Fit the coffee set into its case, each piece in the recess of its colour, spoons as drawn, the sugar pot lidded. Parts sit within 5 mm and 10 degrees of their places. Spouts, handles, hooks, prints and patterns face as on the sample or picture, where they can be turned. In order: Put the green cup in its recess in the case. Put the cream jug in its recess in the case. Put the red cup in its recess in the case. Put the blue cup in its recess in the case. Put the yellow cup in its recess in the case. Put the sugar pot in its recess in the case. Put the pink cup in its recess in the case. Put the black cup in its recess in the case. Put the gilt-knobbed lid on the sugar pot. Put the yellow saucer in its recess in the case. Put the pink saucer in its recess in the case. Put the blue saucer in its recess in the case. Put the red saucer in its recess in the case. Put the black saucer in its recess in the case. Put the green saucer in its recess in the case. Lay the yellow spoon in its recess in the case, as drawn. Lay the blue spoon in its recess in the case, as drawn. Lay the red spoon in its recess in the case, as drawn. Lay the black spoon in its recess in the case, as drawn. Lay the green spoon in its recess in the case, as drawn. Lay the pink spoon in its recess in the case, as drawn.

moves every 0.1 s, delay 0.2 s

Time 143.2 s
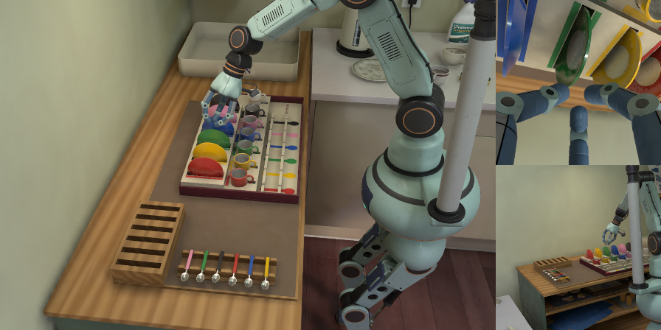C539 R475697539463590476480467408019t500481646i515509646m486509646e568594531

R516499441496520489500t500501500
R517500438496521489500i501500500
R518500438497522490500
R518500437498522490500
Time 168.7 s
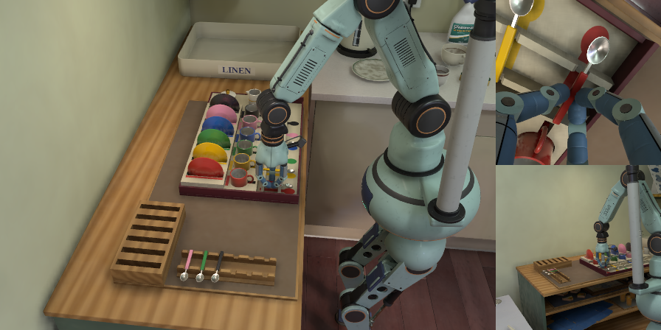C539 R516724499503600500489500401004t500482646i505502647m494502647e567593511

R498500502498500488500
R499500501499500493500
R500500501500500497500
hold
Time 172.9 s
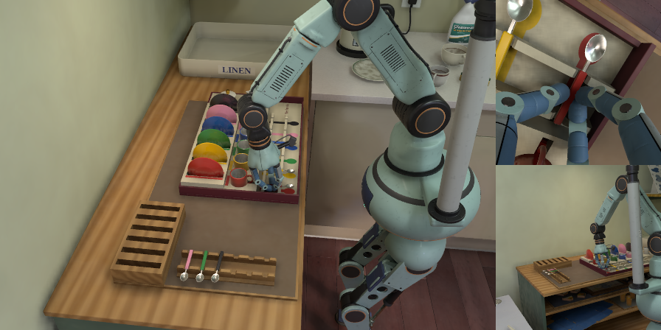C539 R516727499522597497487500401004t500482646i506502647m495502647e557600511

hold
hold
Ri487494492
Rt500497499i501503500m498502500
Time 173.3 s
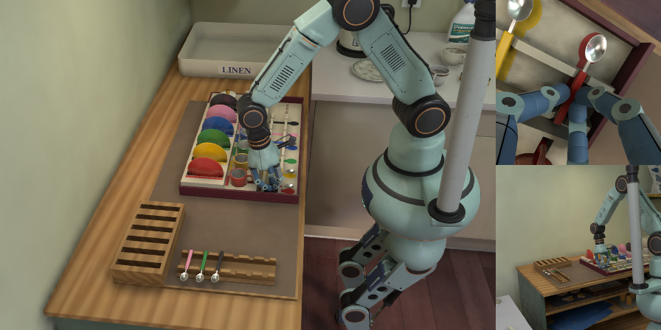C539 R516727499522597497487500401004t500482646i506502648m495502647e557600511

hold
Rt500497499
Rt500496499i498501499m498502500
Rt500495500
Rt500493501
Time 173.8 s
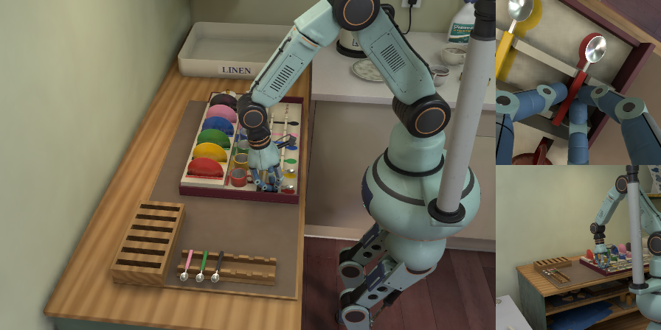C539 R516727499522597497487500401008t500479645i509504648m495503647e557600511

Ri498499499
Ri498499498
hold
Ri497499498
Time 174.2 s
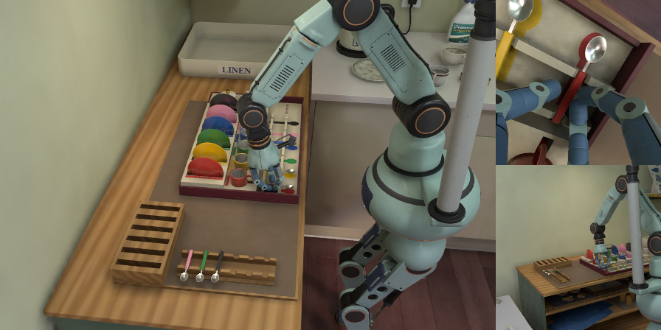C539 R516727499522597497487500401013t500471646i508504647m495503646e557600511

hold
Ri496499498
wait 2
R500498499
R500496499
R500492499i497499498
R499488498501501500500t500499500i497499498
R496482493502505501500
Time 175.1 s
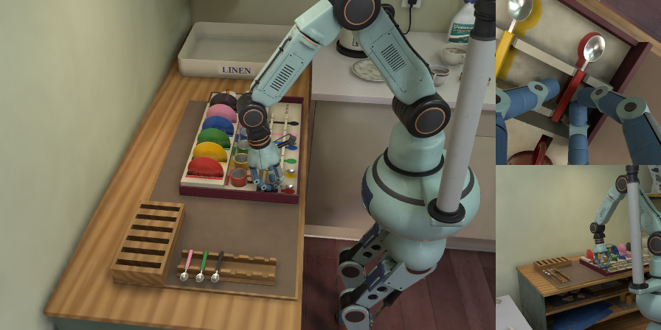C539 R516726499522597497487500401014t500471646i506503646m492504647e559599511

R492478485502510501500
R485484472504518502500
R479493461506526503500
R474499452506532504500
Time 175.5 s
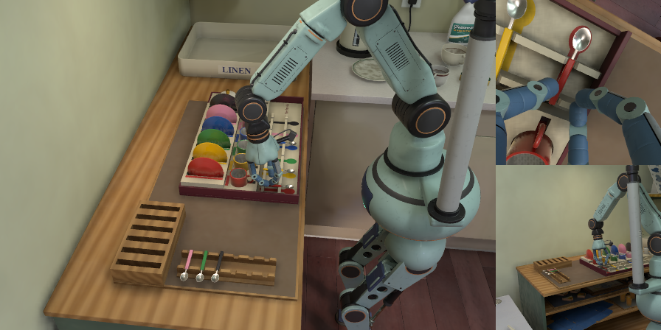C539 R513718494521598497476503403014t500470646i505503645m492505647e561597509

R472500448506535505500
R472500447506537505500
R472500447505537505500
R472500447503537505500
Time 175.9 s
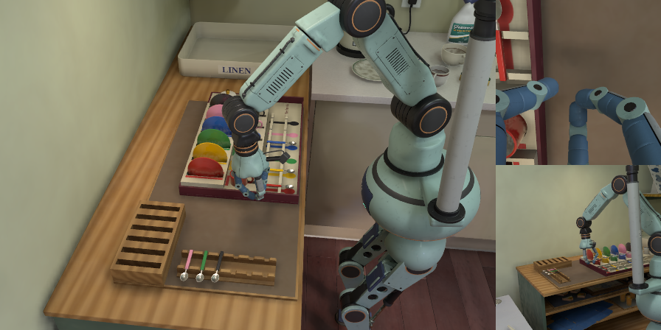C539 R501717473514599499433509426014t500470646i505503645m492505647e556603499

R471500446503537506500
R472501448503536506500
R473502451502534505500
R477508459500529505500
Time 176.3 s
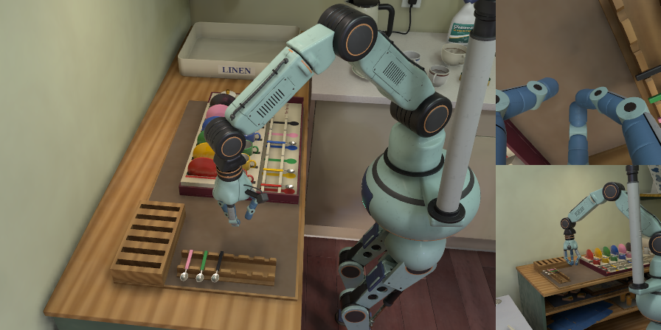C539 R489717450507600500404507473014t500470646i505503645m492505647e550613486

R483515469500522504500
R490517481500514503500
R495515492500506502500
R498508498
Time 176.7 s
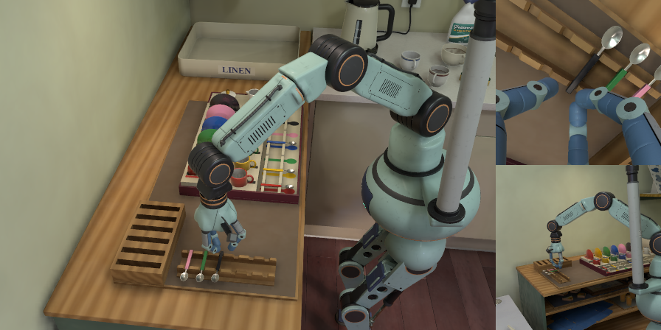C539 R481721434502600501401501511014t500470646i505503645m492505647e546624478

R499502500499500500500
R500500501
hold
R500501500t500504500i499500502m505497499
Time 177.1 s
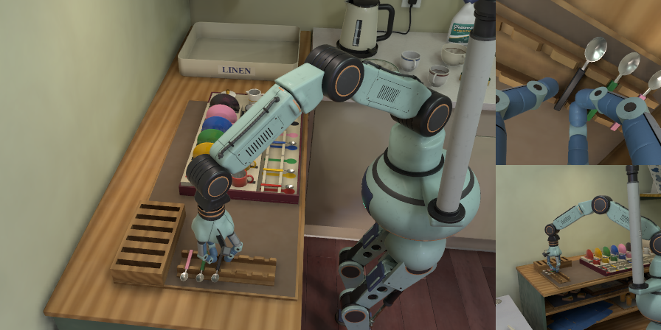C539 R480724433501600500401501514014t500470646i505503645m492505647e545625477

R500505499
R500510499t500504500i498499501
R500510500t500504501
R500508500t500504500
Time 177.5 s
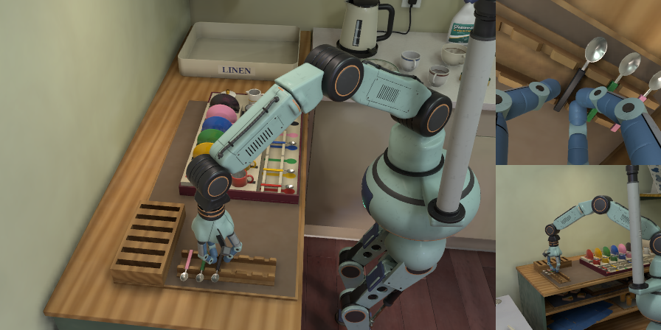C539 R480726433501600500401501514011t500474646i506503647m493503648e544626477

R500505500t500505500
Rt500506500
Rt500505500
Rt500501499i496500498m504499498
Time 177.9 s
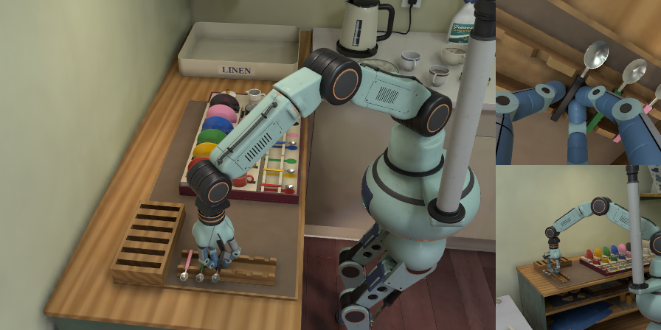C539 R480729432501600500401501514007t500479647i507502648m494502648e544627477

Rt500503498i492497496m508496496
Rt500507497i488494493m512494493
R500499501t500508496i486494491m514493491
R500493501t500505498i489496494m510495494
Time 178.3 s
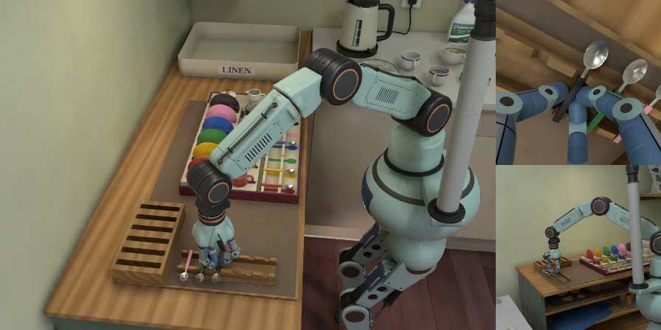C539 R480729432501600500401501514005t500481646i506502647m494502647e544627477

R500486500
R501473501500499500500
R502464505500498500500
R505467517500495500500
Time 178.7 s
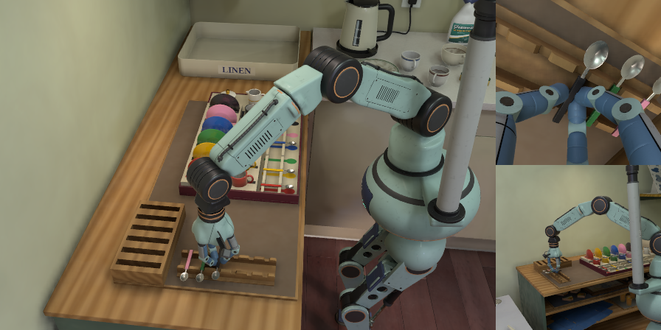C539 R480725433501600500401501514004t500481646i506501647m495502647e546624478

R510479531500491500500
R514489546500486500500
R517497556500483500500t500506498i489496494m511495494
R519500562501482500500
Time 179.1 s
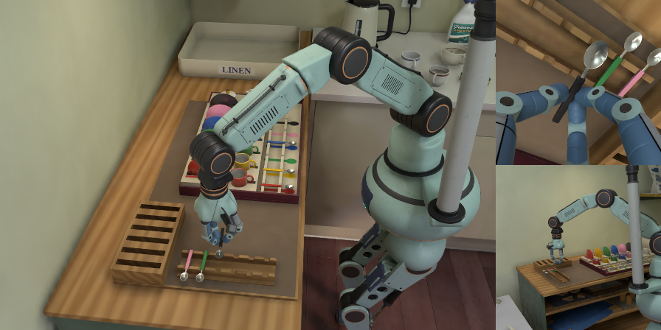C539 R483712442500600500400500504004t500481646i506501647m495502647e551612486

R519500562501482499500t500507497i488495493m512495493
R519500562501481499500i487494493m513494492
R519500562501481499500t500508497i486494492m514494492
R520500562501481499500
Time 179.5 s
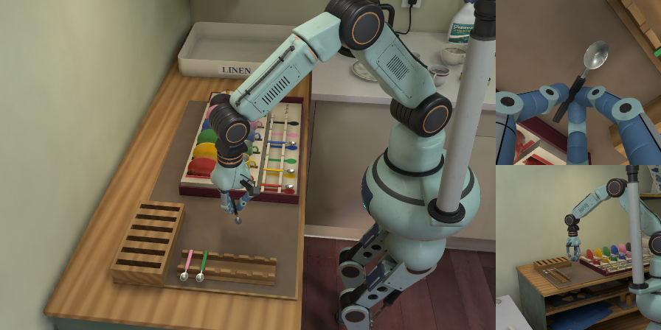C539 R491712469500600500403500477004t500481646i506501647m495502647e559600500

R520500563500481500500
R519500562500482500500
R519500562501481499500
R518500561501481499500
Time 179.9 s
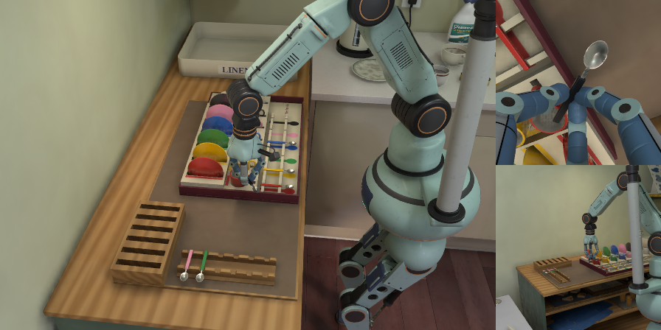C539 R499712496499600499413499450004t500482646i506501647m495502647e567593512

R519500562501481500500
R519500562501482500500
R519500563501481500500
R518500562501481499500
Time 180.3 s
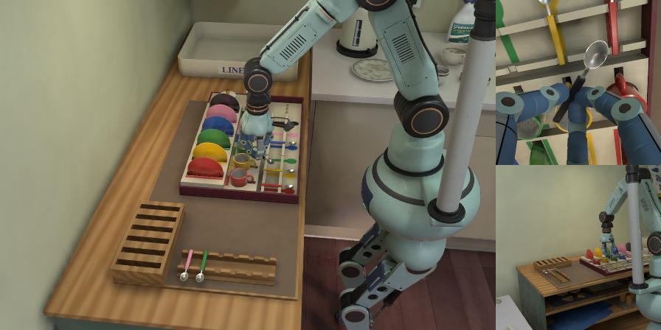C539 R507712523499600499431499428004t500482646i506501647m495502647e573590522

R518500563501481499500
R518500563501481500500
R518500562501482500500
R518501562502482500500
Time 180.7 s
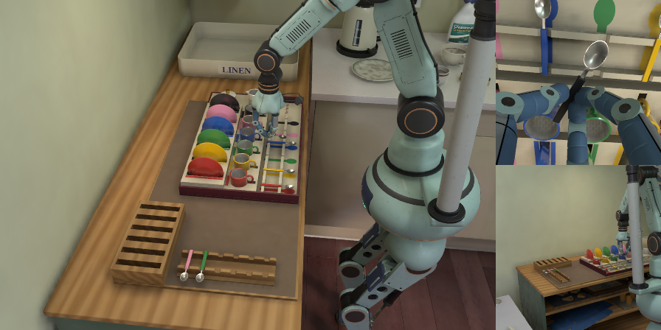C539 R516712550500600499454499411004t500482646i506501647m495502647e576589530

R517505560501482500500
R515518553501484499500
R512528542501487499500
R506526525501492500500
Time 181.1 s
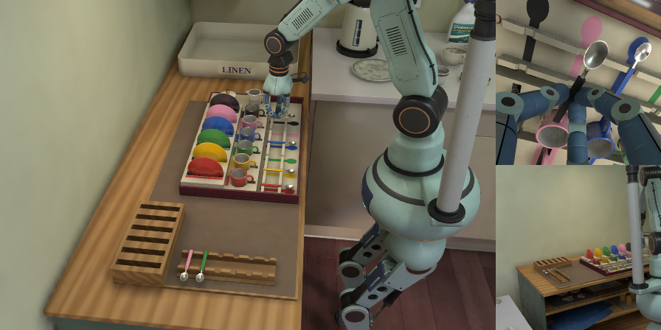C539 R524714577499600499479499402004t500482646i506501647m495502647e574592541

R502519512
R500510504t500506497i488495493m512494493
R500503501501500500500t500505498i489496494m510495494
hold
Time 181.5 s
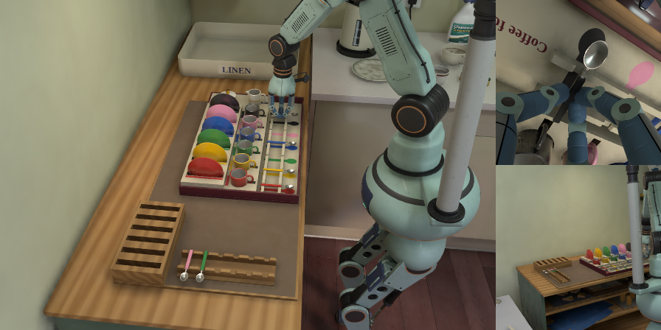C539 R526724586500600499489499401004t500482646i506501647m495502647e570597547

hold
hold
R499502500500502499500
R498504500500503499500
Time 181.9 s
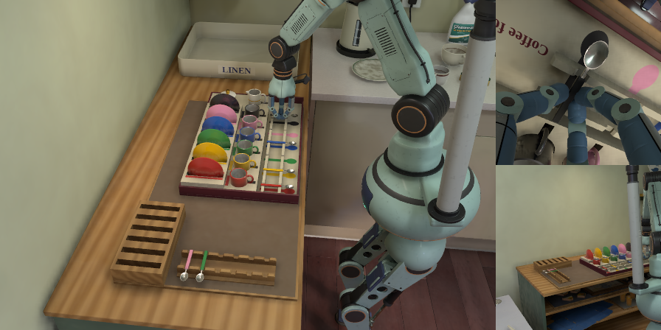C539 R526724586500600500489500401004t500481646i506501647m494502648e570596547

R498505500
R499505500
R500504500
R500504500
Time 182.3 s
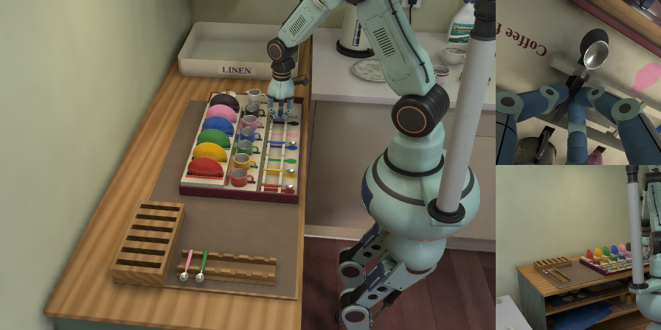C539 R526726586501600500486500401004t500481646i506501647m494502648e569598548

R500504500
R500504500
hold
Rm511495493
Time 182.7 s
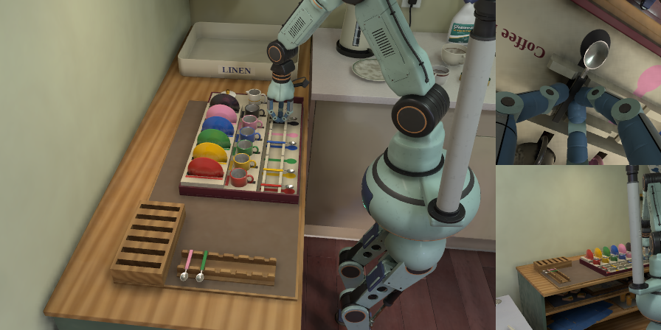C539 R526728586501600500486500401004t500481646i506501647m494502648e568598549

Rt500507497i488495493m512495493
Ri487494493m514494492
Rt500497499i502503500m498503500
hold
Rt500497499m499502500
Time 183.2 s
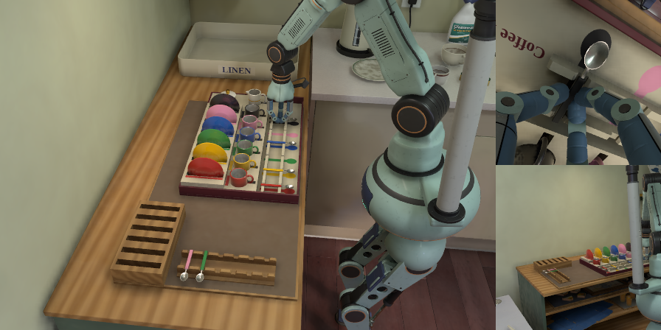C539 R526728586501600500486500401004t500481646i505501647m494502647e568598549

Rt500496499i501503500m502501499
Rt500495500i501502500
Rt500493501
Rm502500499
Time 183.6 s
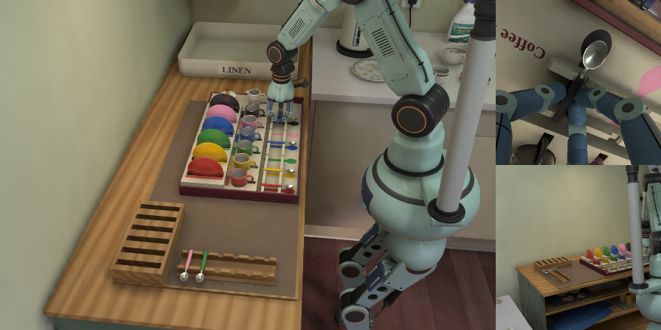C539 R526728586501600500486500401009t500476645i505502646m493503647e568598549

hold
hold
Rm502500498
hold
Rm503499498
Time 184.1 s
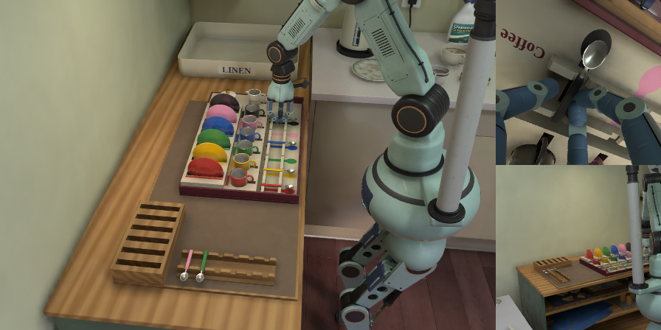C539 R526728586501600500486500401013t500470646i505502645m493503646e568598549

Rm504499498
hold
R500499499
R500496498
R500492498
R499487495500502500500
R495476485500505500500
R490467473500508500500
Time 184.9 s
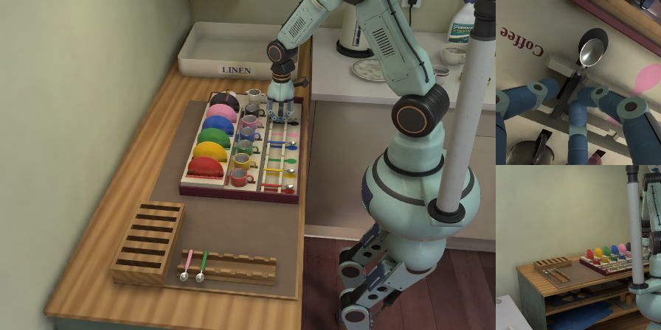C539 R526725585501600500486500401014t500470646i508504646m494503645e570597547

R485470459500511500500
R481480449500515500500
R479490444500517500500
R478497443499517500500
